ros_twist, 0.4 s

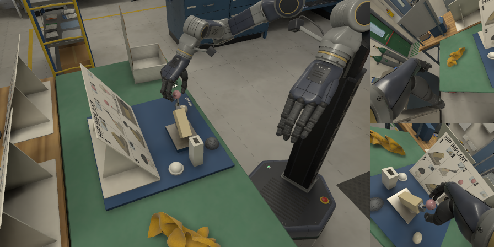R 535 -361 191, 0 1 -100, 100 -10 0, 44, tips 15 17 124, 23 76 125, 7 76 125, -10 40 66, -22 40 59. L 587 84 365, 0 0 -100, -100 0 0, 96, tips 15 12 123, 21 -106 124, 4 -106 125, -13 -107 122, -28 -104 102. Base. Camera 1101 237 797, -52 -52 -67, -68 73 -3

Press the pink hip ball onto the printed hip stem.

right_twist: {linear: {x: 0.002, y: 0.002, z: 0.012}, angular: {x: 0.00, y: 0.00, z: 0.00}}
right_gripper: {position: 0.033}
right_thumb: {thumb_x: 0.001, thumb_y: 0.015, thumb_z: 0.000}
right_index: {index_x: 0.000, index_y: -0.010, index_z: 0.000}
right_middle: {middle_x: 0.000, middle_y: -0.011, middle_z: 0.000}
right_ring: {ring_x: 0.000, ring_y: 0.003, ring_z: 0.000}
right_little: {little_x: 0.000, little_y: 0.000, little_z: 0.000}
left_twist: {linear: {x: 0.000, y: 0.000, z: 0.000}, angular: {x: 0.00, y: 0.00, z: 0.00}}
left_gripper: {position: 0.096}
left_thumb: {thumb_x: 0.000, thumb_y: 0.000, thumb_z: 0.000}
left_index: {index_x: 0.000, index_y: 0.000, index_z: 0.000}
left_middle: {middle_x: 0.000, middle_y: 0.000, middle_z: 0.000}
left_ring: {ring_x: 0.000, ring_y: 0.000, ring_z: 0.000}
left_little: {little_x: 0.000, little_y: 0.000, little_z: 0.000}
cmd_vel: {linear: {x: 0.000, y: 0.000}, angular: {z: 0.000}}
